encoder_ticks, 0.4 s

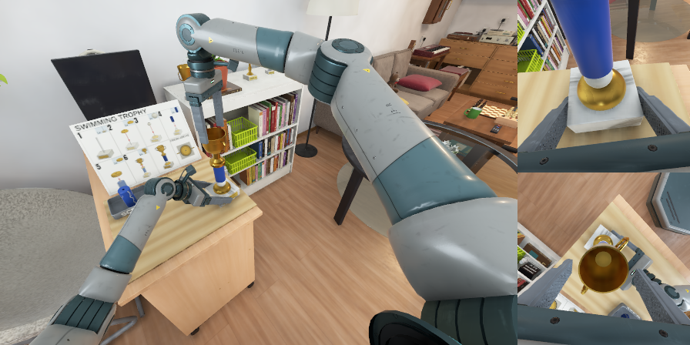R joints 105 17 -92 66 -78 97 -3, 721 -100 311, -1 1 -100, -79 61 1, 102. L joints 41 8 -38 82 -125 65 -30, 717 -90 29, 30 -71 -64, -92 -39 0, 100. Torso joints 653. Camera 135 -31 636, 70 -27 -66, -36 -93 0
3238,2243,1000,2802,1162,3155,2019,102,2510,2141,1618,2979,626,2790,1704,100,653

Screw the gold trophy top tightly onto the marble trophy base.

3220,2243,1036,2805,1132,3177,1346,102,2511,2140,1618,2976,627,2793,1705,90,654
